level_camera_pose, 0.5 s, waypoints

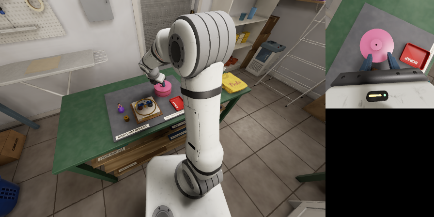R -16 478 596, 26 88 41, 84 0 -54, 44. Camera 603, 0 78 62, 100 0 0
R496619399526588541584500446044

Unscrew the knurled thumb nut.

R485615383524596512547499412044
